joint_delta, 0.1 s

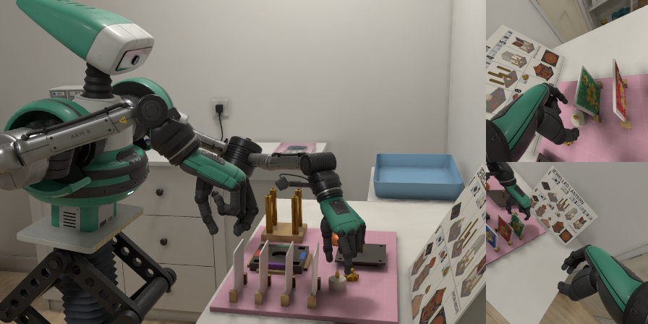R joints 76 95 -51 122 92 -68 14, 440 -345 264, 0 0 -100, 97 26 0, 24, tips 15 27 124, 23 66 125, 6 66 125, -10 40 66, -22 39 60. L joints 67 17 -60 76 60 -64 -6, 592 -30 74, 0 1 -100, -61 79 0, 37, tips 15 -11 124, 15 -83 125, 7 -44 75, -10 -40 66, -22 -39 59. Torso joints 241. Base. Camera 700 -1192 585, -25 94 -24, 97 25 -4

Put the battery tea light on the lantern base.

R500500500500500499500501t500500500i501500500m500500500r500500500l500500500 L497501500498501502498500t500500500m500500500r500500500l501500500 B500500500
